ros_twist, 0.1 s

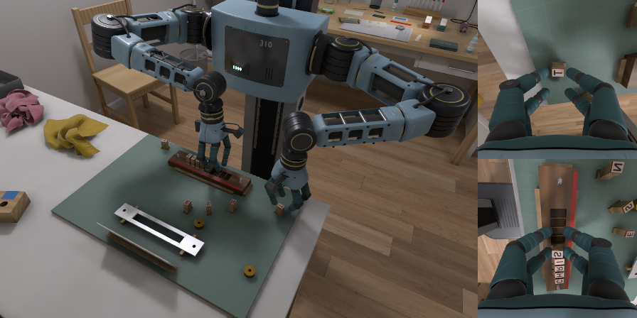R 357 11 61, 13 13 -98, 99 1 13, 14, tips 19 -15 131, 19 15 131, -19 16 131, -19 -15 131. L 377 231 46, 0 0 -100, -21 -98 0, 24, tips 19 20 131, 19 -20 131, -19 -20 131, -19 20 131. Base. Camera 915 352 659, -67 -32 -66, -46 89 4

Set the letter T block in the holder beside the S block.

right_twist: {linear: {x: 0.014, y: -0.011, z: -0.009}, angular: {x: 0.24, y: 0.35, z: 0.02}}
right_gripper: {position: 0.014}
right_thumb: {thumb_x: 0.000, thumb_y: 0.000, thumb_z: 0.000}
right_index: {index_x: 0.000, index_y: 0.000, index_z: 0.000}
right_middle: {middle_x: 0.000, middle_y: 0.000, middle_z: 0.000}
right_ring: {ring_x: 0.000, ring_y: 0.000, ring_z: 0.000}
left_twist: {linear: {x: 0.000, y: -0.001, z: -0.007}, angular: {x: 0.00, y: 0.00, z: 0.00}}
left_gripper: {position: 0.015}
left_thumb: {thumb_x: 0.000, thumb_y: 0.000, thumb_z: 0.000}
left_index: {index_x: 0.000, index_y: 0.000, index_z: 0.000}
left_middle: {middle_x: 0.000, middle_y: 0.000, middle_z: 0.000}
left_ring: {ring_x: 0.000, ring_y: 0.000, ring_z: 0.000}
cmd_vel: {linear: {x: 0.000, y: 0.000}, angular: {z: 0.00}}
